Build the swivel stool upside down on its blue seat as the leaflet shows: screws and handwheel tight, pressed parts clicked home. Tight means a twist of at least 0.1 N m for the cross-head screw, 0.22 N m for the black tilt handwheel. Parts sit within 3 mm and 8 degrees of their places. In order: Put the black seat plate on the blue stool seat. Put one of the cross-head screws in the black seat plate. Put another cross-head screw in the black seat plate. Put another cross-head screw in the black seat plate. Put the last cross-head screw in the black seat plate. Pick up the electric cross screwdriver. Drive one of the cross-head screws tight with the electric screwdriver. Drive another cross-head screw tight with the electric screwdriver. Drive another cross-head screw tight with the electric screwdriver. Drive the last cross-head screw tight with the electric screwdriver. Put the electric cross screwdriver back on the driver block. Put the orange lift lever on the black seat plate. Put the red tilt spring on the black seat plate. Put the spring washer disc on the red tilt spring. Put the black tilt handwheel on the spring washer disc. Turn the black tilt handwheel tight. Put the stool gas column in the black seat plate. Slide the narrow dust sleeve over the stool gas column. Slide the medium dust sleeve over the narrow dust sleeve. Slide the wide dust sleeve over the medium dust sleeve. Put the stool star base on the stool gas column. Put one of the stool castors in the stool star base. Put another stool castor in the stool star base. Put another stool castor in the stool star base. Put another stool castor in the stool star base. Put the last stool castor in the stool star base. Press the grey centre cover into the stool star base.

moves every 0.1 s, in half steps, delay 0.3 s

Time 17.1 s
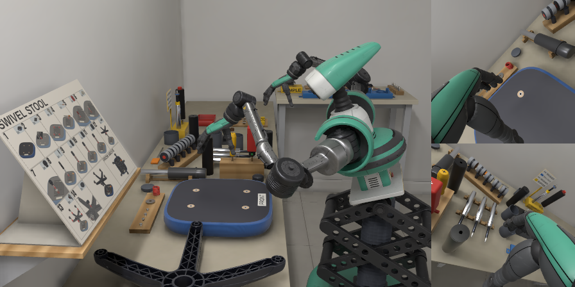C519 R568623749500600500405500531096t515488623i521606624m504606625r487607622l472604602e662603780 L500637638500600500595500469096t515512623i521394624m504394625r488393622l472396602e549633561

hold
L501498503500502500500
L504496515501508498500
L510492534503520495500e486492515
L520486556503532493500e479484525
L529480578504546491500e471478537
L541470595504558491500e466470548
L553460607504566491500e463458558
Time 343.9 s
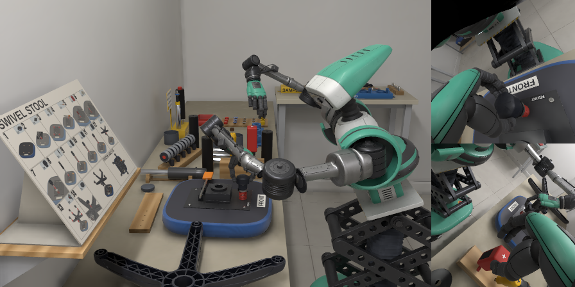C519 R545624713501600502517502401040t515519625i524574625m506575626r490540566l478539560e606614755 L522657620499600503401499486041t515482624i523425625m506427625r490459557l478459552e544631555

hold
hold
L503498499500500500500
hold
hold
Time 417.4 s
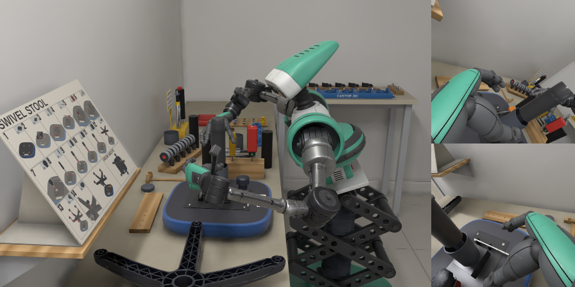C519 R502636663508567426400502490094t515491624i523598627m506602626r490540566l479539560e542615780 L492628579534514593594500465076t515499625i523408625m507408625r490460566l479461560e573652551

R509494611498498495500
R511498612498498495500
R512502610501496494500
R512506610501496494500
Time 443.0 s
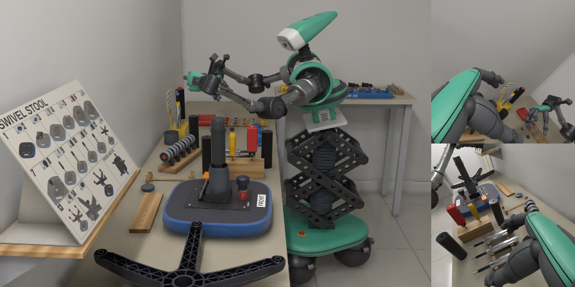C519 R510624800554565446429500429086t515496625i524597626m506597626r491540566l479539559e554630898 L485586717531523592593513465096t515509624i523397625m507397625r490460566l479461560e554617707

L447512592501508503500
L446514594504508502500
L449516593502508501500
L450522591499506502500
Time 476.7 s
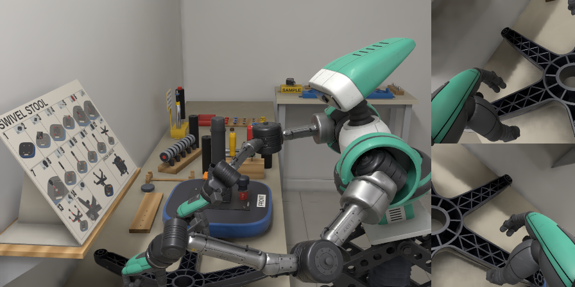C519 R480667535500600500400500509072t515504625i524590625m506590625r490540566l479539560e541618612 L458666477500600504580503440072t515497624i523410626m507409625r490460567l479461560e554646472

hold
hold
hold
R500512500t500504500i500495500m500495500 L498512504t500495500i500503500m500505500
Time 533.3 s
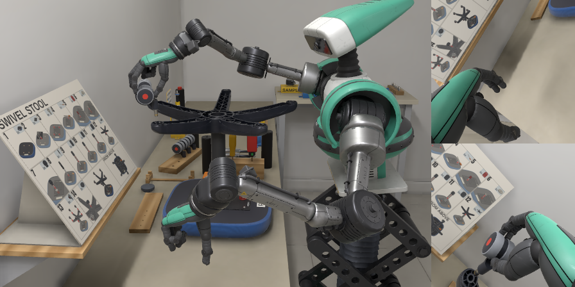C519 R451568574471596502405472484041t516523624i524579625m506580625r490543556l478542551e531560643 L485628458500600501576501435072t515497624i524410625m507410625r490460566l479461559e572615466

R505506503496500503500
R505506503498500504500e502500514
R505506504498500504500
R503506504
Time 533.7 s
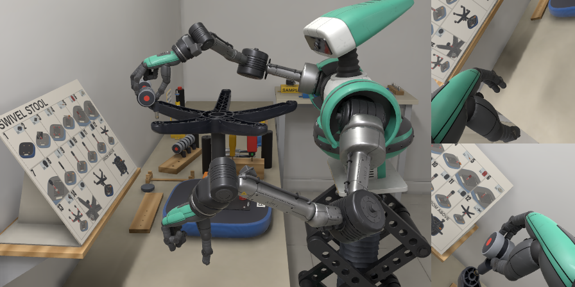C519 R451570575469595500406469485041t516523624i524579625m506580625r490543556l478542551e531562646 L485628458500600501576501435072t515497624i524410625m507410625r490460566l479461559e572615466

R502512501
R502510501
R500510500
R500510500
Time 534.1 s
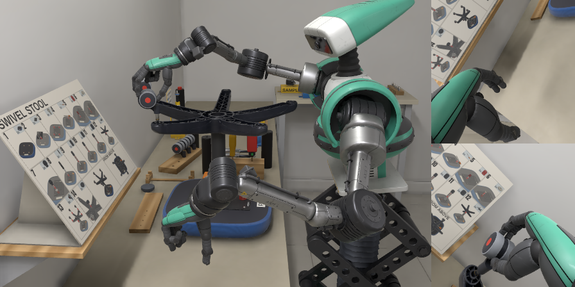C519 R452572575467594499407467485041t516523624i524579625m506580625r490543556l478542551e531563649 L485628458500600501576501435072t515497624i524410625m507410625r490460566l479461559e572615466

R502512501
R502510501
R502508501
R500508500
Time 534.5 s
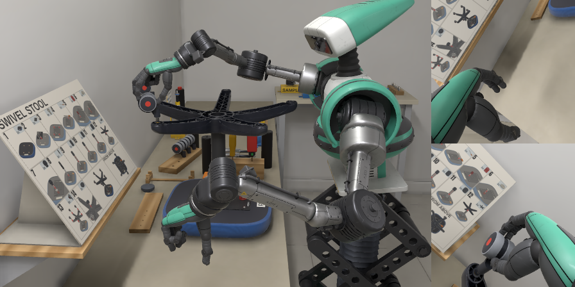C519 R452574575467594499407467485041t516523624i524579625m506580625r490543556l478542551e531564650 L485628458500600501576501435072t515497624i524410625m507410625r490460566l479461559e572615466

R500510500
R502508501
hold
hold
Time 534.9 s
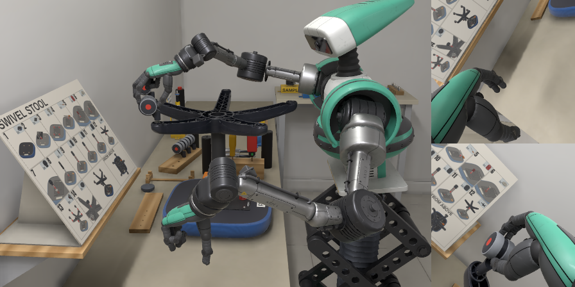C519 R452577575467594499407467485041t516523624i524579625m506580625r490543556l478542551e531565650 L485628458500600501576501435072t515497624i524410625m507410625r490460566l479461559e572615466

hold
R500502500t506543480i498476494m499475491
R502506501t506544479
R504510500i498475494
R504514500500500500500m500474491
R504518500
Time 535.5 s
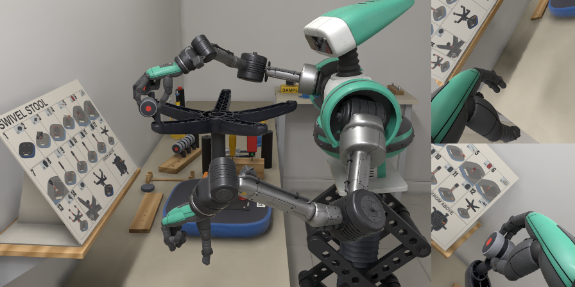C519 R452578575467594499407467485041t516523624i524579625m506580625r490543556l478542551e531566651 L485628458500600501576501435072t515497624i524410625m507410625r490460566l479461559e572615466

R504522500t505541481i498472494m500472490
R504526500
R505528498
R505532498t504540481i498472494m499472491
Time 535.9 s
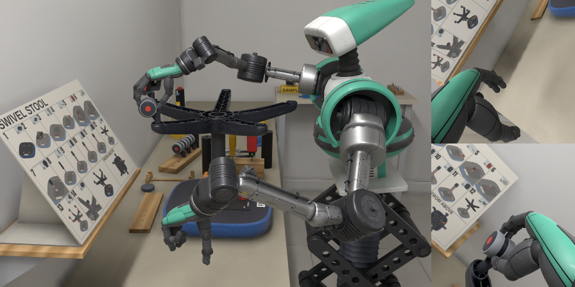C519 R452578575466594499407466485041t517526623i524581625m506582626r490543556l478542551e531567652 L485628458499600501576501435072t515497624i524410625m507410625r490460566l479461559e572615466

R505536498
R506540501
R504542500
R504546500502500492500
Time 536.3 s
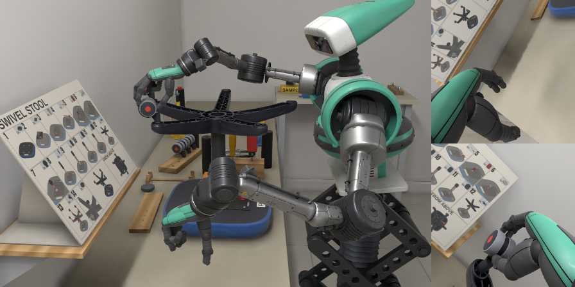C519 R453579575464593498408464486041t516528622i524584625m506584626r490543556l478542551e531568652 L486628458499600501576501435072t515497624i524410625m507410625r490460566l479461559e572615466

R504546500
R496500500501500498500t504534483m499467491
hold
hold
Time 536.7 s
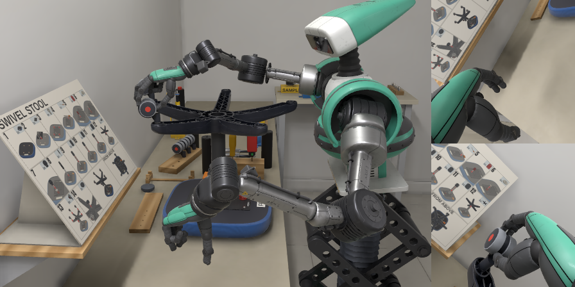C519 R454580575463593498408463486041t516532622i524587625m506588625r490543556l478542551e531568653 L486628458499600501576501435072t515497624i524410625m507410625r490460566l479461559e572615466

Rt505539481i498473495m499472492 L500498500
Rt505541480
hold
Rt503528489i498482498m500481496
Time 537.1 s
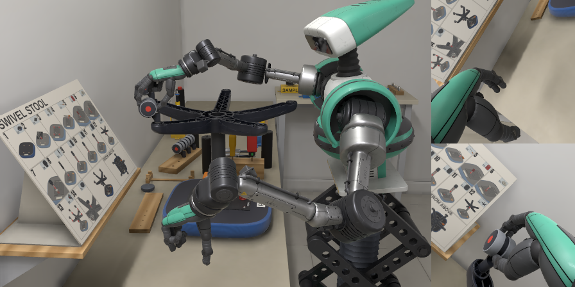C519 R453579575462593498408462486041t516528623i524583625m506584626r490543556l478542551e531568653 L485628458500600501576501435072t515497624i524410625m507410625r490460566l479461559e572615466

R502504501t501507498i500496500m500495499
R504496502t500499500i500501500m500501500
R509482500t500498500i500501500m500501500
R517462502t500498500i500501500m500502500
R525440508t500498500i500502500m500503500
R524436525500502500500t499487501i500507500m500507500r500499502l500500502
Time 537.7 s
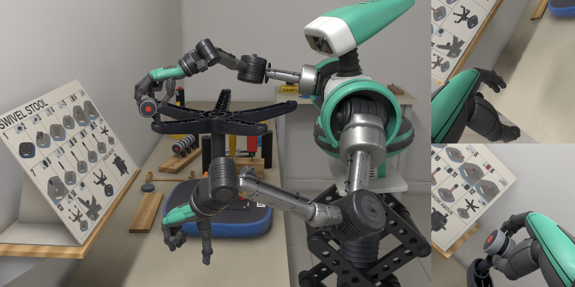C519 R453579575463593498408463486043t516527623i524585625m506585626r490543556l478542551e531568653 L485628458500600501576501435072t515497624i524410625m507410625r490460566l479461559e572615466

R513458562499508497500t499479501i500512500m500511499r500498506l501498505e515478538
R500484593500512496500t499475501i499513500m500515499r500499505l500498503
R493496607501514494500t500478501i500513499m500514500r500499503l501498505
R492500609501514494500m500509500r500498504l500500503
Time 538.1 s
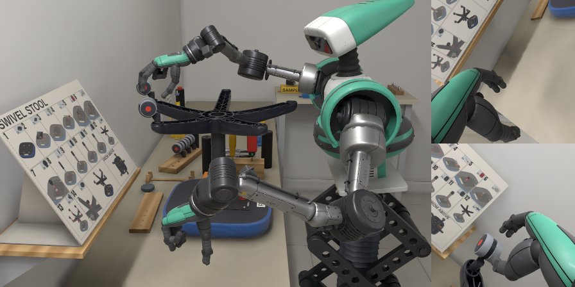C519 R458568577463593499408463486050t516523623i524588625m506589626r490543556l478542551e532564654 L486628458499600501576501435072t515497624i524410625m507410625r490460566l479461559e572615466

R493500607500514496500t500493500i500503500m500502500
R494500606500514496500i500498501m500498500l500500502e527504555
R492498605503514495500i500497501m500496500r500500502l501499502
R493498603503514495500i500496501m500496500
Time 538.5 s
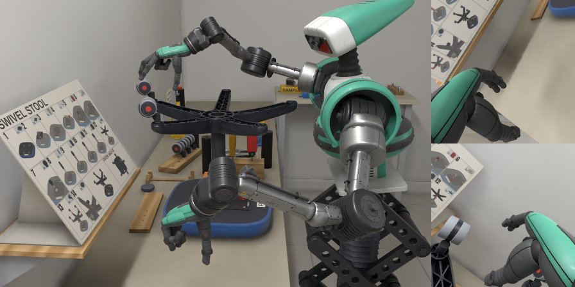C519 R457566599466594502406466496095t515495625i524605625m506605626r490541562l479540557e536564667 L485628459500600501576501435072t515497624i524410625m507410625r490460566l479461559e572615466

R493502594500512496500r500501501
R493500579499510497500r500501501
R496500556501508498500m500499500
R499500535501506498500
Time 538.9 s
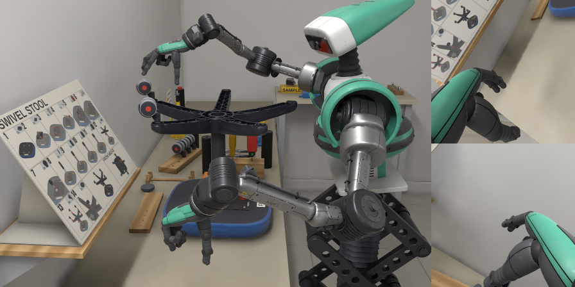C519 R455566622470595506405470505094t515493625i524602625m506602626r490539565l479539559e542565677 L485628458499600501576501435072t515497624i524410625m507410625r490460566l479461559e572615466

R499500515
hold
hold
hold
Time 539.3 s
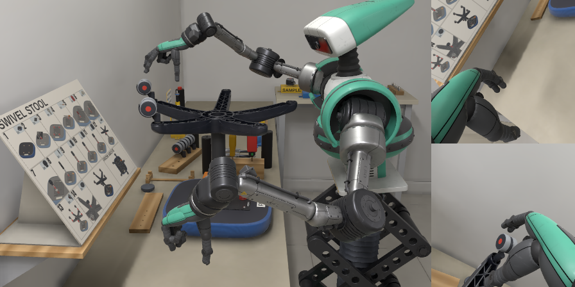C519 R454566635472596507405471511092t515493625i524600626m506601626r490540566l479539559e545566682 L485628459500600501576501435072t515497624i524410625m507410625r490460566l479461559e572615466

hold
hold
R501500498
hold
R501500498
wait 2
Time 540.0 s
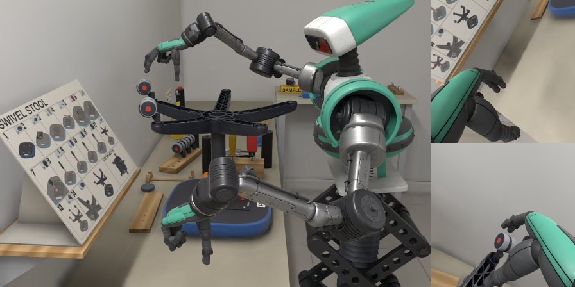C519 R454566635472596507405471511092t515493625i524600626m506601626r490540566l479539559e545566682 L485628458500600501576501435072t515497624i524410625m507410625r490460566l479461559e572615466

hold
B500496500
B500486500
B500474500
B501462500
B501453501
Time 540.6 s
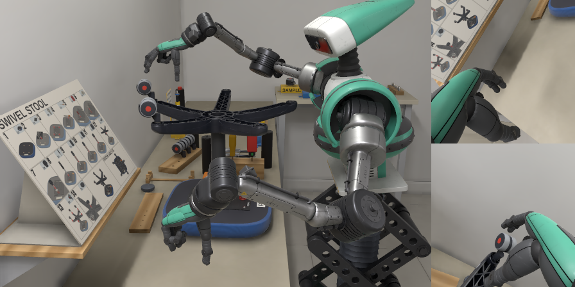C519 R454566635472596508405471511092t515493625i524600626m506601626r490540566l479539559e545566683 L485628459500600501576501435072t515497624i524410625m507410625r490460566l479461559e572615467

B501446501
B501442501
B501440500
B501441500
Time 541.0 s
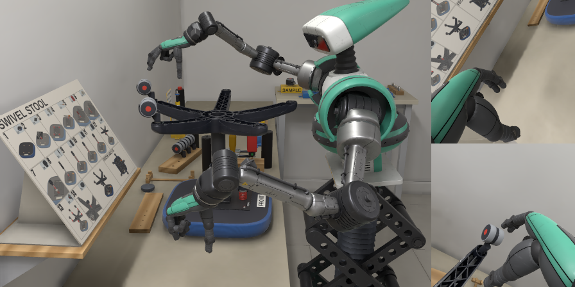C519 R455566649472596508405471511092t515493625i524600626m506601626r490540566l479539559e546566697 L487628473500600501576501435072t515497624i524410625m507410625r490460566l479461559e574615482

B501445500
B501452501
B500462501
B500473500
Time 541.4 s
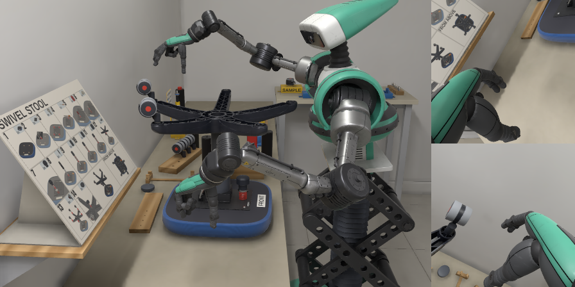C519 R457566675472596507405471511092t515493625i524600626m506601626r490540566l479539559e548566723 L489628499500600501576501435072t515497624i524410625m507410625r490460566l479461559e576615507

B500485500
hold
hold
hold
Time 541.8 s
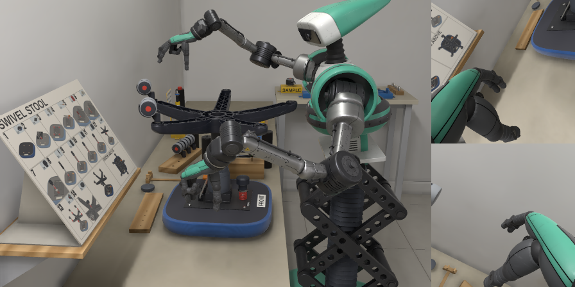C519 R459566693472596507405471511092t515493625i524600626m506601626r490540566l479539559e549567740 L490628517499600500576500435072t515497624i524410625m507410625r490460566l479461559e577615524

hold
hold
R500516513
R500534522500502500500
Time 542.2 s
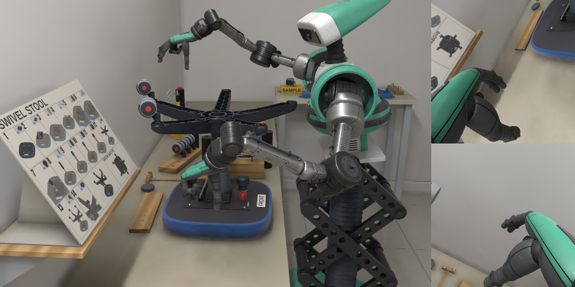C519 R459566692472596507405471511092t515493625i524600626m506601626r490540566l479539559e549566741 L491628516500600501576501435072t515497624i524410625m507410625r490460566l479461559e578615525

R498558537501506498500
R497576552501508498500
R496588558499508497500
R497592561499508497500
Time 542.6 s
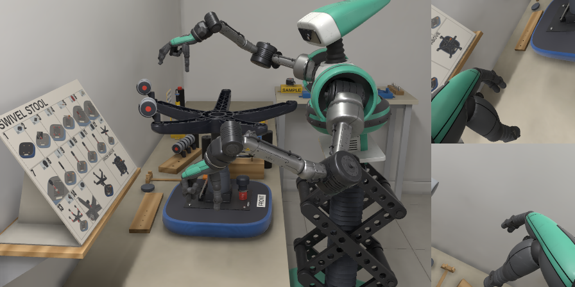C519 R459570695472596507405471511092t515493625i524600626m506601626r490540566l479539559e550568743 L491628517499600501576501435072t515497624i524410625m507410625r490460566l479461559e578615525

R497594561501506498500e535532534
R497594561501508498500
R497592561500508496500
R497590561500508496500
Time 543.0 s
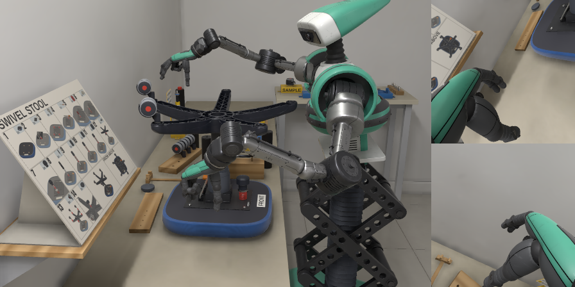C519 R458588707474596509405473517092t515493625i524600626m506601626r490540566l479539559e556577750 L491628517500600501576501435072t515497624i524410625m507410625r490460566l479461559e578615525

R497592561501508498500
R497592561501508498500
R497592561501508498500e522522510
R497592561501508498500e518518509
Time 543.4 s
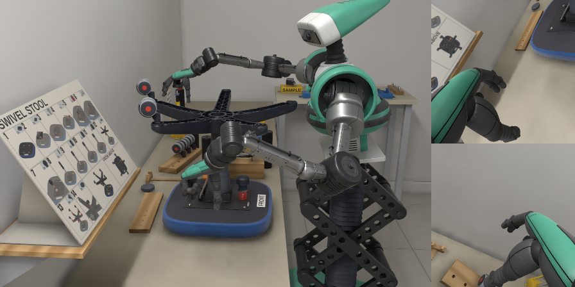C519 R457608720477597510406476522092t515493625i524600626m506601626r490540566l479539559e562584755 L491628517499600501576501435072t515497624i524410625m507410625r490460566l479461559e577615525

R498592559501508498500
R497596561501508498500
R496590560501508498500
R498590559501508498500
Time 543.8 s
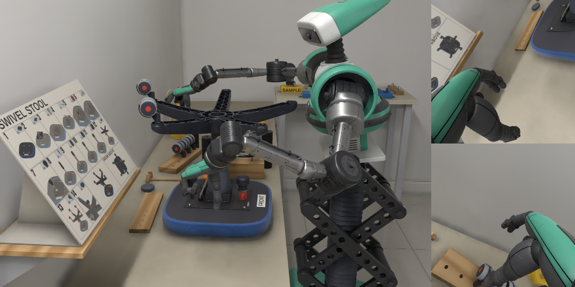C519 R456627733479597512407477527092t515493625i524600626m506601626r490540566l479539559e566589758 L491628517499600501576501435072t515497624i524410625m507410625r490460566l479461559e578615525

R499582553501506498500
R499572548501506498500
R499554535500504500500e495512493
R499536521
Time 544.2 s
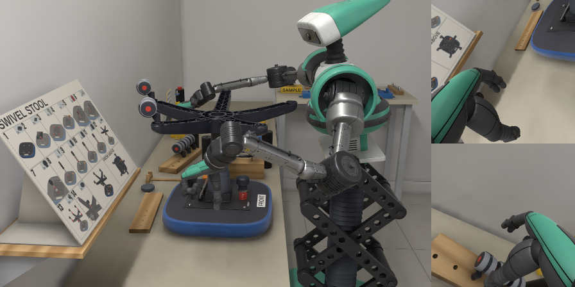C519 R455648746482597513408478533092t515493625i524600626m506601626r490540566l479539559e568595757 L491628517500600501576501435072t515497624i524410625m507410625r490460566l479461559e578615525

R499514511500502500500
R501504503
hold
hold
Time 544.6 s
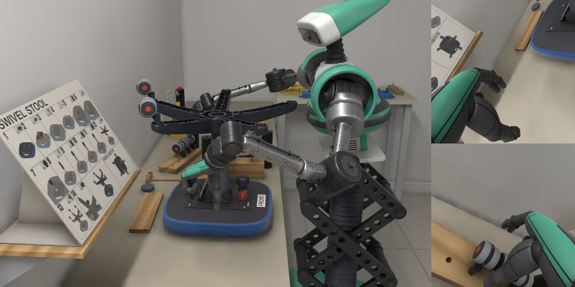C519 R455660754483598514409479535092t515493625i524600626m506601626r490540566l479539559e567598756 L490628517499600500576501435072t515497624i524410625m507410625r490460566l479461559e578615525

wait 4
R497516501t500504500i500496500m500496500
R495534502
R494544504t500504500m500496500
R493540505502500501500t500503500i500497500m500495500
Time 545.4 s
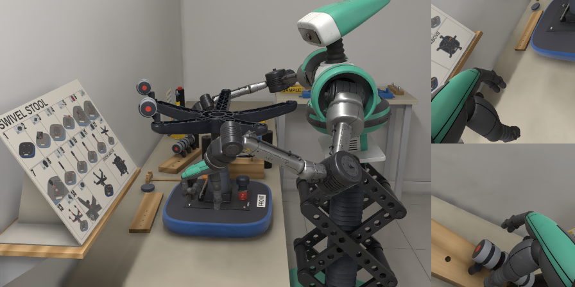C519 R455661754483598514409479536092t515493625i524600626m506601626r490540566l479539559e567598756 L491628517500600501576501435072t515497624i524410625m507410625r490460566l479461559e578615525

R494536504t500504500i500497500
R496528505i500497500m500495500
R498514504t500503500i500497500m500495500
Rt500503500i500497500m500495500
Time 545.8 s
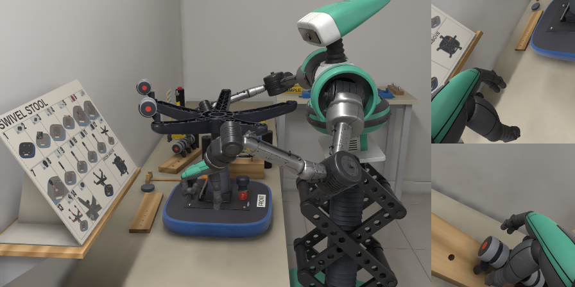C519 R453669755483598514409479536083t515498625i524596626m506596626r490540566l479539559e564602753 L491628517500600501576501435072t515497624i524410625m507410625r490460566l479461559e578615525

Rt500503500m500495500
Rt500503500i500497500m500495500
Rt500503500i500497500m500495500
Rt500503500m500495500
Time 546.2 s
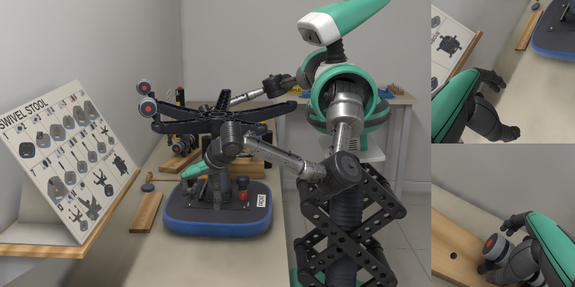C519 R453673756483598514409479536073t515502625i524592626m506589626r490540566l479539559e563604751 L491628517500600501576501435072t515497624i524410625m507410625r490460566l479461559e578615525

Rt500503500i500497500m500495500
Rt500503500i500497500m500495500
Rt500503500i500497500m500495500
Rt500503500i500497500m500500499
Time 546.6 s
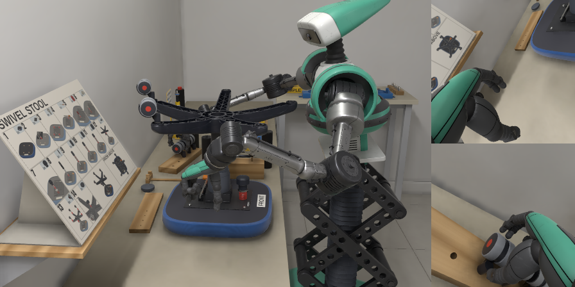C519 R453673756483598514409479536065t515505625i524588626m506583626r490540566l479539559e563604751 L491628517500600501576501435072t515497624i524410625m507410625r490460566l479461559e578615525

Rt500503500i500497500m500501500
Rt500503500i500497500
Rt500504500i500496500
Ri500496500
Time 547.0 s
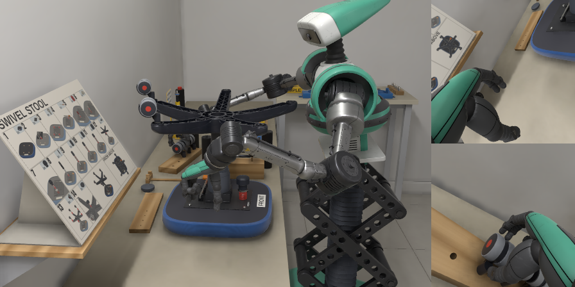C519 R453673756483597514409479536059t515509625i524585626m506580626r490540566l479539559e563604751 L491628517500600501576501435072t515497624i524410625m507410625r490460566l479461559e578615525

Rt500504500i500500499
Rt500504500
Rt500504500i500501500
Rt500504499
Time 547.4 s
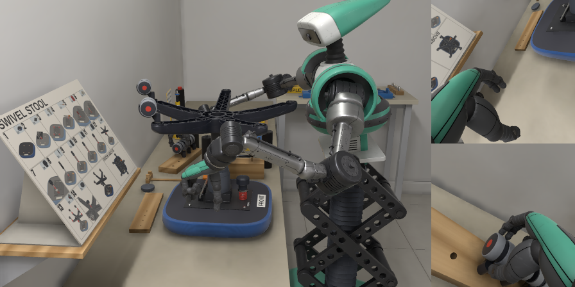C519 R453673756483598514409479536054t515512625i524582626m506582626r490540566l479539559e563604751 L491628517500600501576501435072t515497624i524410625m507410625r490460566l479461559e578615525

Rt500504500
Rt500504500
Rt500510499i500494500m500494499r500500499
R500500500t502525493i499486498m500486496r500500497l500500498
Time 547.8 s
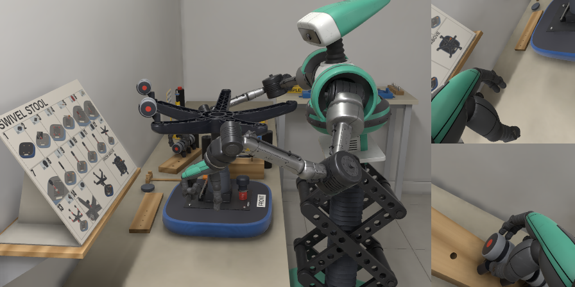C519 R453673756483598514409479536051t515517625i524583625m506582626r490540566l479539559e563604751 L491628517500600501576501435072t515497624i524410625m507410625r490460566l479461559e578615525

Rt504539486i498479496m499478493
Rt504540485i498479496r500500497l501500497
Rt504541484i498478496m499479494r500500497
Rm500476492l501500497
Rr500500497
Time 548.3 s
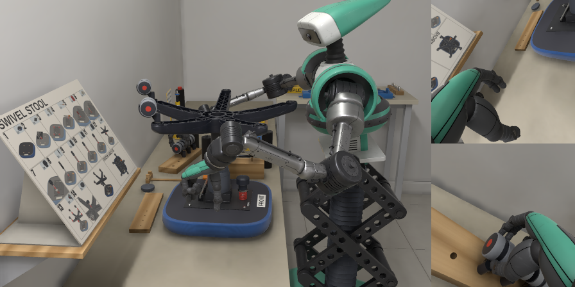C519 R453673756483597515409479536044t515520624i524580625m506579624r490540564l479539558e564604751 L491628517499600501576501435072t515497624i524410625m507410625r490460566l479461559e578615525

R500494500m500476492r500500497l500500498
R499482502t503540484l500500498
R500460500r499501497l500500498
R504438495500498500500
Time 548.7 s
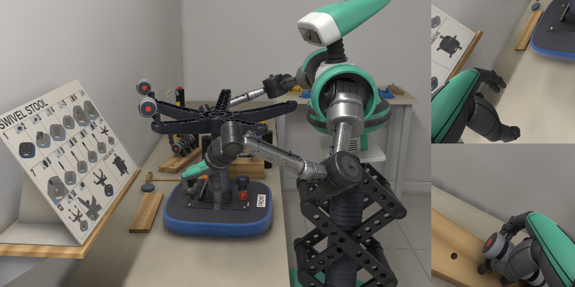C519 R453672755482597514409478536041t516522624i523577625m506579625r491540560l480539555e564604751 L491628517499600501576501435072t515497624i524410625m507410625r490460566l479461559e578615525

R516426481500488500500e524462529
R528418465498476499500r500501499l500501499
R536416453497470501500
R540416448497466501500
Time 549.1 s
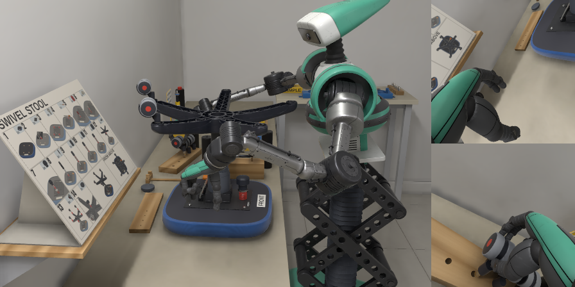C519 R453663755482597515409478535041t515522624i523578625m506579626r490540557l479539553e565601754 L490628517500600501576501435072t515497624i524410625m507410625r490460566l479461559e578615525

R541416447499464502500r500501499l500501499
R540414444499464502500
R540414444497466501500
R539414446497466501500r499502499l500501500
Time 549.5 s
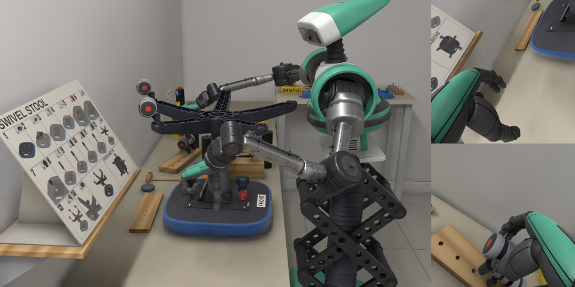C519 R461646745479597509403478514041t515522624i523578625m506579626r490541557l479540552e574593762 L491628517500600501576501435072t515497624i524410625m507410625r490460566l479461559e578615525

R541416447497466501500
R542414445497464501500
R540414444498464499500
R539414446497466501500
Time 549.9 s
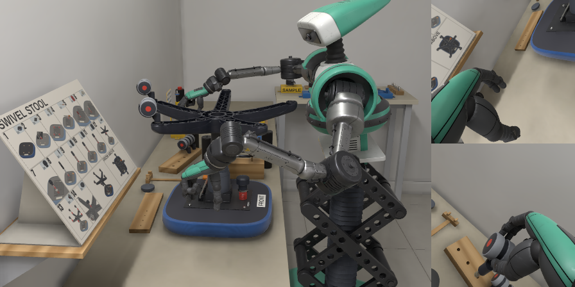C519 R470628733476597503403476489041t515522624i523578625m506579626r490543556l478542551e583587766 L491628517500600501576501435072t515497624i524410625m507410625r490460566l479461559e578615525

R539414446497466501500
R539414446499464502500
R539414446499464502500e500478500
R539414446497466501500
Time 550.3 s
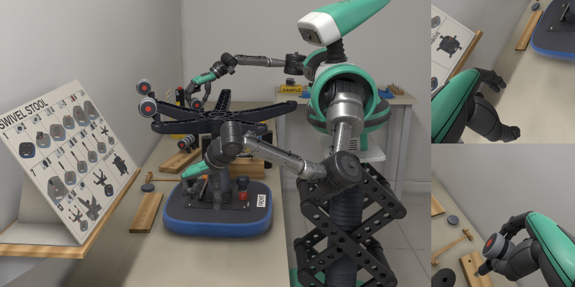C519 R479610721475597496409475466041t515522624i523578625m506579626r490543556l478542551e588582768 L491628517500600501576501435072t515497624i524410625m507410625r490460566l479461559e578615525

R540412444497466501500
R540416444497464501500
R539412446497464501500
R538414445497466501500
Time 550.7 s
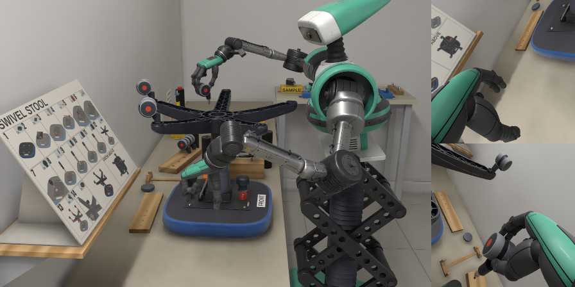C519 R488592710475596490421474444041t515522624i523578625m506579626r490543556l478542551e588578768 L491628517499600500576501435072t515497624i524410625m507410625r490460566l479461559e578614525

R539414446497466501500
R540414444499466502500e456472481
R539414446499466502500e455468478
R539416446498466499500
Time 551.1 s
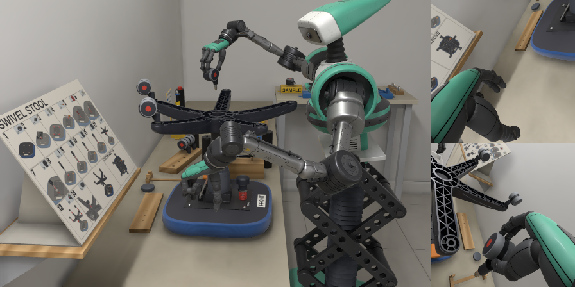C519 R497574698478596483438473426041t515522624i523578625m506579626r490543556l478542551e582576766 L491628517500600501576501435072t515497624i524410625m507410625r490460566l479461559e578614525

R534444452498470499500
R526488464499478502500
R516528481499486502500
R507550495
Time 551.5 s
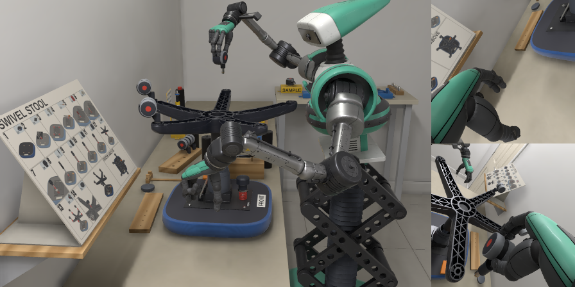C519 R505557686482596477459472413041t515522624i523578625m506579626r490543556l478542551e573570761 L491628517500600501576501435072t515497624i524410625m507410625r490460566l479461559e578615525

R502552501
R500542500
R500524500
hold
